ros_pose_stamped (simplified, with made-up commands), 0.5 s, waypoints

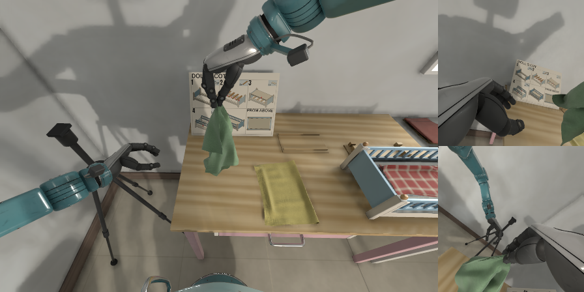R 467 1 1190, 1 13 -99, 11 99 13, 0, tips 15 45 125, 23 55 127, 2 53 126. L 460 202 983, 25 -83 -50, -96 -27 -4, 36, tips 15 -22 125, 21 -72 126, 4 -73 125. Base. Head 0 49. Camera 127 0 1419, 66 0 -75, 0 -100 0
right_pose: {position: {x: 0.4672, y: 0.0010, z: 1.1902}, orientation: {x: 0.057, y: 0.996, z: 0.064, w: 0.001}}
right_gripper: {position: 0.0000}
right_thumb: {thumb_x: 0.0149, thumb_y: 0.0454, thumb_z: 0.1249}
right_index: {index_x: 0.0232, index_y: 0.0549, index_z: 0.1270}
right_middle: {middle_x: 0.0023, middle_y: 0.0525, middle_z: 0.1261}
left_pose: {position: {x: 0.4599, y: 0.2015, z: 0.9832}, orientation: {x: 0.685, y: -0.531, z: 0.407, w: 0.287}}
left_gripper: {position: 0.0358}
left_thumb: {thumb_x: 0.0153, thumb_y: -0.0215, thumb_z: 0.1246}
left_index: {index_x: 0.0210, index_y: -0.0719, index_z: 0.1258}
left_middle: {middle_x: 0.0037, middle_y: -0.0727, middle_z: 0.1251}
base: {forward: 0.0000, left: 0.0000, turn_left: 0.000}
head: {pan: -0.001, tilt: 0.849}

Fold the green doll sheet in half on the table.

right_pose: {position: {x: 0.4762, y: -0.0043, z: 1.2618}, orientation: {x: 0.087, y: 0.996, z: 0.003, w: -0.002}}
right_thumb: {thumb_x: 0.0191, thumb_y: 0.0770, thumb_z: 0.1093}
right_index: {index_x: 0.0190, index_y: 0.0306, index_z: 0.1156}
right_middle: {middle_x: 0.0046, middle_y: 0.0413, middle_z: 0.1195}
left_pose: {position: {x: 0.4563, y: 0.1986, z: 0.9815}, orientation: {x: 0.671, y: -0.471, z: 0.469, w: 0.328}}
left_gripper: {position: 0.0361}
left_thumb: {thumb_x: 0.0153, thumb_y: -0.0213, thumb_z: 0.1238}
left_index: {index_x: 0.0210, index_y: -0.0718, index_z: 0.1258}
left_middle: {middle_x: 0.0034, middle_y: -0.0721, middle_z: 0.1252}
